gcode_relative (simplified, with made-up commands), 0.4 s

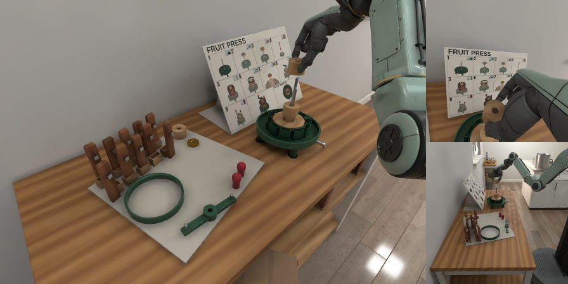R 585 -385 277, 22 26 -94, 78 -63 1, 26, tips 20 25 148, 20 86 150, 8 54 75, -13 52 68. Base. Camera 231 245 518, 60 -51 -61, -66 -75 -1

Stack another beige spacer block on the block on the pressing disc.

G91 G1 X-3.9 Y-7.0 Z-5.4 A0.2 B-0.1 C0.0 S11.3
